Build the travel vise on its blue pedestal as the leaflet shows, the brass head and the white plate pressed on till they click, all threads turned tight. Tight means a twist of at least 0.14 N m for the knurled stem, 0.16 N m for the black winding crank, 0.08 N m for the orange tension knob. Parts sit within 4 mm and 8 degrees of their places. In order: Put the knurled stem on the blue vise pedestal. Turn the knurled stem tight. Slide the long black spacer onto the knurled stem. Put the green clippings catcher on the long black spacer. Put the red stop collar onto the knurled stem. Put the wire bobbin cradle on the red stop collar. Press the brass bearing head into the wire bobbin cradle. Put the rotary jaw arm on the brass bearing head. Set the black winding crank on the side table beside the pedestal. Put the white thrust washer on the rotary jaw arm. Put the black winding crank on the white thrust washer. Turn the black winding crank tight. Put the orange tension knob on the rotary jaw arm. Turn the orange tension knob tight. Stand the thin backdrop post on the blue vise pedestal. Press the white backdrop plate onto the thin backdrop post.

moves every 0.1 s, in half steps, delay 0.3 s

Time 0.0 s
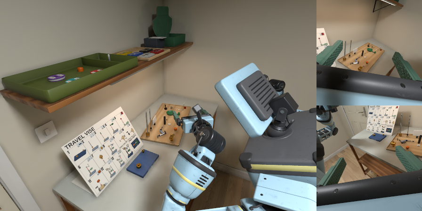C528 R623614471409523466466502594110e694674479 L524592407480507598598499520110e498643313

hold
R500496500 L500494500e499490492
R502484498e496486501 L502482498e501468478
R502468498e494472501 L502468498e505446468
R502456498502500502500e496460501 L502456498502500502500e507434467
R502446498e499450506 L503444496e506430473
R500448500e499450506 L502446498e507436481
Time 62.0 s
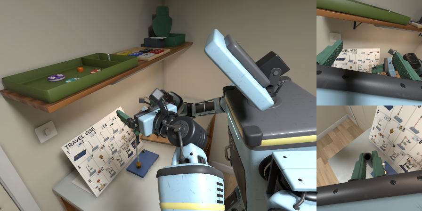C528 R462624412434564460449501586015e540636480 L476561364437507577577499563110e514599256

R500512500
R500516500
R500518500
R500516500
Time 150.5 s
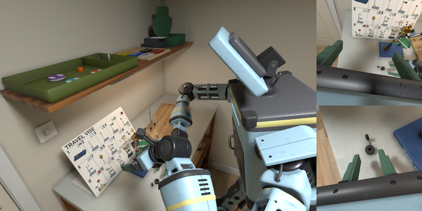C528 R492682399450570449429500570040e539609494 L470614362438562548560500580110e527616271

L498500500500500502500e490558541
Le491556545
Le492556553
Le494554558
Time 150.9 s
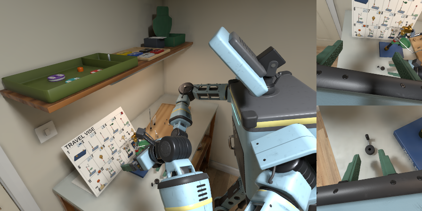C528 R492682399450570449429500570040e539610494 L470614362437561548561500579110e525628278

Le495550562
Le496532544
hold
hold
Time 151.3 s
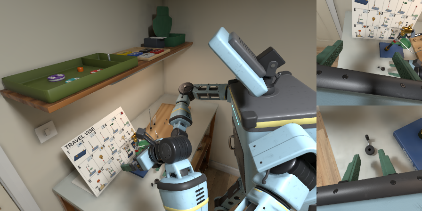C528 R492682399450570449429500570040e539610494 L470614362437561548561500579110e524641291

hold
hold
R494474489499500504500
R487444478497502508500
R482420467492504511500
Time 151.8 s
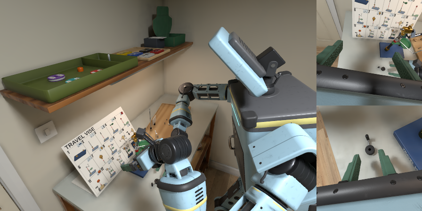C528 R492682399450570449429500570040e539610494 L470614362437562548561500579110e524642293

R479404461490506513500e490472488
R475392466492508515500e488458488
R475386478492510515500e493454493
R476386499492510511500e501450506
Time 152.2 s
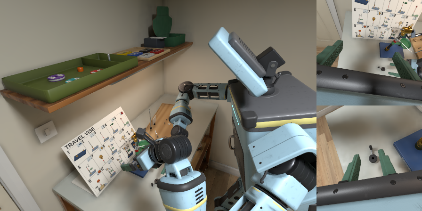C528 R489669394445565448430498572040e538605492 L470614362437561548561500579110e524642293

R475388519493512509500e510444518
R478396539493514507500e520442531
R482402556493514505500e531442541
R485416575495514503500e541448552
